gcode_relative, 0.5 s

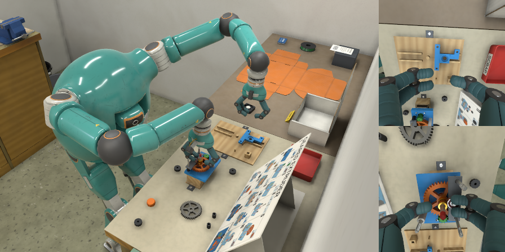R 467 7 932, 0 1 -100, -99 -12 0, 29, tips 0 -25 130, 12 22 129, -12 22 129. L 508 282 986, 2 0 -100, 99 10 2, 26, tips 0 22 130, 12 -21 131, -12 -21 131. Base. Camera 937 -682 1783, -46 62 -64, 80 61 1

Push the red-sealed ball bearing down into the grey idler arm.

T1 G91 G1 X-0.1 Y0.0 Z-8.1 A0.0 B0.0 C0.0 S32.5
T1 M100 (index) 0.0 0.9 2.1
T1 M100 (middle) 0.0 1.3 2.4
T2 G91 G1 X0.0 Y0.0 Z0.0 A0.0 B0.0 C0.0 S27.0
